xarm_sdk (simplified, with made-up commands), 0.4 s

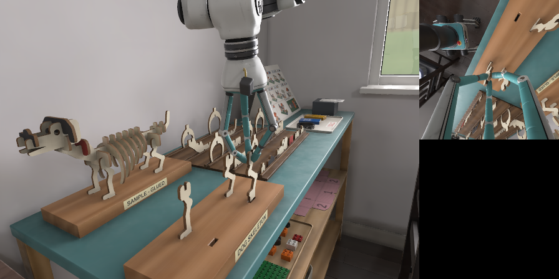R 421 -94 135, -7 -14 -99, 86 -51 1, 7, tips 0 -8 200, 10 5 199, -9 5 200. Base. Camera 471 459 342, 6 -95 -29, -100 -4 -5
arm.set_servo_cartesian([421.4, -94.2, 134.7, 179.5, 9.1, 59.3])
arm.set_gripper_position(36)
arm.move_thumb(0.0, -8.2, 199.9)
arm.move_index(10.2, 4.8, 199.2)
arm.move_middle(-9.4, 5.3, 199.7)
base.move(0.0, 0.0, 0.0)

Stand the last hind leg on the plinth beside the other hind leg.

arm.set_servo_cartesian([421.2, -94.9, 127.7, 179.5, 9.1, 59.3])
arm.set_gripper_position(46)
arm.move_thumb(0.0, 10.5, 192.5)
arm.move_index(8.1, -8.6, 196.0)
arm.move_middle(-6.9, -8.8, 196.3)
base.move(0.0, 0.1, 0.0)
